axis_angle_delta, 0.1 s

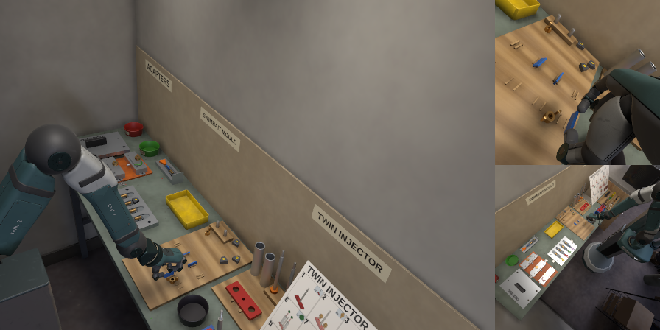R 70 -446 78, 1 0 -100, -2 -100 0, 17, tips 17 24 107, 18 68 108, 7 44 64. Base. Camera -666 -89 1069, 64 -52 -57, -57 -82 12

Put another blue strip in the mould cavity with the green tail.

position: 0.1 0.0 0.0; rotation: 0.13 -0.25 0.96 0.1; gripper: 0.2; thumb: 0.0 0.3 -0.1; index: 0.1 -0.5 -0.2; middle: 0.0 0.0 0.0
base: 3.4 0.0 0.0
